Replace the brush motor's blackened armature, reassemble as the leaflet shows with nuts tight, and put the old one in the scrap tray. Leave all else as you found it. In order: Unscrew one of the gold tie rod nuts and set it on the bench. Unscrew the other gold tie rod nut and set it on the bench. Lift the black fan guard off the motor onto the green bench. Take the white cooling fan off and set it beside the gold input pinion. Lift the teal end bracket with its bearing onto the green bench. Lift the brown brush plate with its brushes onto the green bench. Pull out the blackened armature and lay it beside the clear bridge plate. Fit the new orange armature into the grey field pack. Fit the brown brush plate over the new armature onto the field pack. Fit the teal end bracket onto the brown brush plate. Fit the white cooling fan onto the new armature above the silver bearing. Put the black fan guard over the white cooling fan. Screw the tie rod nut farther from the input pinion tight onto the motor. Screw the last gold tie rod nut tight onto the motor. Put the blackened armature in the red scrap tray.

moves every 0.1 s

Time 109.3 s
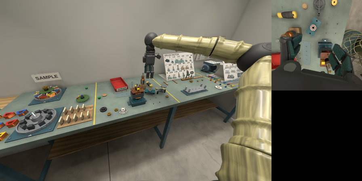C533 R524568412501600500508500400088e620521342 E485533

R467478468499491500500e488488501
R466494466499491500500e488493504
R467510467500491500500e489497505
R472526472500491500500
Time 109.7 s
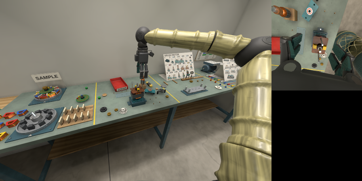C533 R511563399501600500520500402088e616518343 E485533

R478539479499491500500
R486544488499493500500
R494541495500495501500
R499533498500497501500
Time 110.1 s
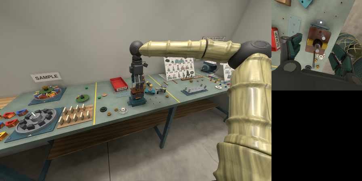C533 R503579391502600500532500405088e614522346 E485533

R501524499
R499514500
R499505500
hold
